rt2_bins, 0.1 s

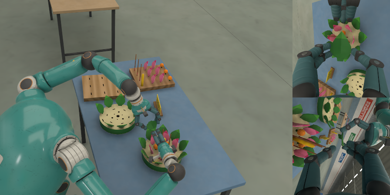R 455 -323 1003, 35 92 -16, -31 27 91, 26, tips 0 -22 146, 12 21 147, -12 21 147. L 479 -244 1003, 35 -34 -87, -86 25 -44, 48, tips 0 33 145, 12 -33 146, -12 -30 146. Base. Camera -216 -983 2024, 50 57 -65, 79 -61 8

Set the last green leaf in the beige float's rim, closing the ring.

0 128 129 128 128 128 128 203 128 128 128 128 128 128 128 128 128 128 128 128 128 128 128 188 128 128 128 128 128 128 128 128 128 128 128 128
